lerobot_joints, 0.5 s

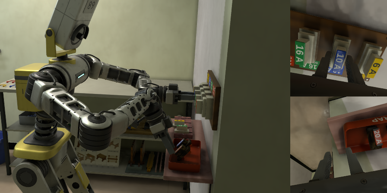R joints 73 41 -78 115 52 -87 72, 482 -136 104, 47 0 -88, 1 100 1, 33. L joints 72 29 -85 112 -16 -82 87, 573 63 250, 100 -1 0, 1 100 0, 33. Torso joints 414. Camera 483 -1155 576, -9 96 -27, 99 10 2
{"right_j1.pos": 72.8, "right_j2.pos": 41.1, "right_j3.pos": -77.6, "right_j4.pos": 115.1, "right_j5.pos": 52.2, "right_j6.pos": -87.1, "right_j7.pos": 71.6, "right_grip.pos": 30, "left_j1.pos": 71.8, "left_j2.pos": 28.6, "left_j3.pos": -85.0, "left_j4.pos": 112.0, "left_j5.pos": -15.8, "left_j6.pos": -82.0, "left_j7.pos": 87.4, "left_grip.pos": 30, "t1.pos": 413.7}

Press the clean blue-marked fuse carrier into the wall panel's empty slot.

{"right_j1.pos": 72.9, "right_j2.pos": 41.1, "right_j3.pos": -77.6, "right_j4.pos": 115.2, "right_j5.pos": 52.3, "right_j6.pos": -87.2, "right_j7.pos": 71.6, "right_grip.pos": 30, "left_j1.pos": 71.0, "left_j2.pos": 29.6, "left_j3.pos": -86.4, "left_j4.pos": 120.9, "left_j5.pos": -17.0, "left_j6.pos": -89.9, "left_j7.pos": 86.5, "left_grip.pos": 30, "t1.pos": 413.1}
